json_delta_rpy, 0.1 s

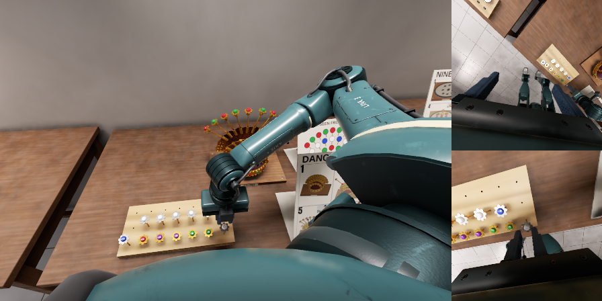R 286 -180 124, -1 2 -100, -49 -87 -1, 21. L 450 201 484, 0 0 -100, 0 -100 0, 110. Base. Head -36 46. Camera 95 -47 637, 57 -41 -72, -58 -81 0

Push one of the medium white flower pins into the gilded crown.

{"right": {"position": {"x": -0.2, "y": 0.3, "z": -7.9}, "rotation": {"roll": 0.0, "pitch": 0.0, "yaw": 0.2}}}
